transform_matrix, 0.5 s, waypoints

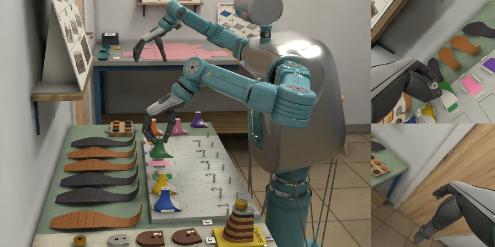R 502 -378 210, 0 0 -100, 100 0 0, 96, tips 15 -12 123, 24 105 124, 6 106 125. L 513 324 122, 0 0 -100, -100 -1 0, 14, tips 15 -32 124, 24 -61 125, 7 -62 125. Base. Camera 600 1602 602, -12 -94 -32, -99 12 2
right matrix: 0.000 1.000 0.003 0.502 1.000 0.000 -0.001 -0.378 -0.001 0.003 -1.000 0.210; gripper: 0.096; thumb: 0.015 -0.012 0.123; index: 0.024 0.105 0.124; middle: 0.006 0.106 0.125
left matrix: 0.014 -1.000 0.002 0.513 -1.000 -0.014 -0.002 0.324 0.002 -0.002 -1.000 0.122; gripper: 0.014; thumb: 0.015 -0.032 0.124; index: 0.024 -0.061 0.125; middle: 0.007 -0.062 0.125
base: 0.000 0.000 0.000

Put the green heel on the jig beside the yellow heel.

right matrix: 0.000 1.000 -0.001 0.502 1.000 0.000 0.000 -0.378 0.000 -0.001 -1.000 0.209
left matrix: 0.009 -1.000 0.001 0.514 -1.000 -0.009 0.000 0.348 0.000 -0.001 -1.000 0.090; gripper: 0.000; thumb: 0.016 -0.042 0.121; index: 0.023 -0.056 0.123; middle: 0.007 -0.057 0.123
base: 0.000 0.001 -0.001
